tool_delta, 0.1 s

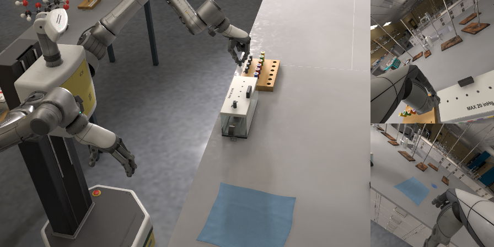R -290 881 972, 0 100 0, 96 0 -29, 104, tips 9 -10 133, 25 112 135, 7 113 135, -11 113 131. L 128 963 1628, 0 100 0, -100 0 4, 0, tips 17 -39 133, 17 -62 135, 7 -48 68, -11 -47 60. Base. Camera 1184, -6 61 79, 100 9 0

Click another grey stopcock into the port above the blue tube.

R500500500500500500500 L552508494500500498500t504465483i507535480m500500500r500500500 B500500500
